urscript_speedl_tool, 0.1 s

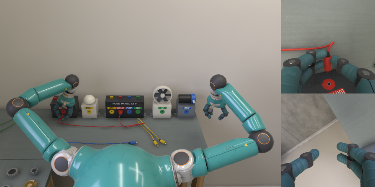R 385 768 1104, 15 95 26, -86 0 52, 32, tips 0 -25 145, 12 24 147, -12 24 146. L -424 853 1204, -35 94 -2, -94 -35 3, 7, tips 0 12 145, 12 -10 146, -12 -13 146. Base. Camera 905, 1 50 86, 100 -1 0

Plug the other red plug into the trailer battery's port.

speedl(in_tool([0.000, 0.000, 0.000, 0.00, 0.00, 0.00]), a=5) # right
rq_move(190) # right
set_thumb([0.000, 0.000, 0.000]) # right
set_index([0.000, 0.000, 0.000]) # right
set_middle([0.000, 0.000, 0.000]) # right
speedl(in_tool([0.000, 0.000, 0.000, 0.00, 0.00, 0.00]), a=5) # left
rq_move(255) # left
set_thumb([0.000, 0.000, 0.000]) # left
set_index([0.000, 0.000, 0.000]) # left
set_middle([0.000, 0.000, 0.000]) # left
set_base([0.000, 0.000, 0.00])
